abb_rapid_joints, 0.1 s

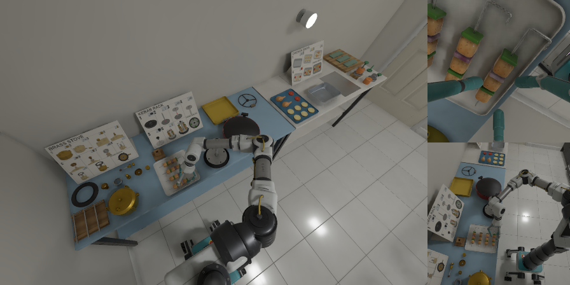R joints 70 47 -91 99 -92 60 47, 470 -60 65, 0 37 -93, -100 -2 0, 48, tips 0 -31 199, 26 15 199, -26 15 199. Torso joints 459. Base. Camera 39 -43 1130, 46 -27 -85, -50 -86 0
MoveAbsJ [70.4,47.2,-91.2,98.9,-91.5,60.0,47.2], vmax, fine, tool0;
g_MoveTo 47.9;
Set_thumb [0.0,-30.5,198.8];
Set_index [26.1,15.4,199.1];
Set_middle [-26.3,14.9,199.3];
Set_torso [458.5];
Set_base [0.0,0.0,0.0];

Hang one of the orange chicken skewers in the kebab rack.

MoveAbsJ [69.8,45.6,-91.5,97.8,-92.3,59.4,47.9], vmax, fine, tool0;
g_MoveTo 47.3;
Set_thumb [0.0,-30.6,198.8];
Set_index [26.2,15.4,199.1];
Set_middle [-26.0,14.9,199.3];
Set_base [0.0,-0.1,0.0];
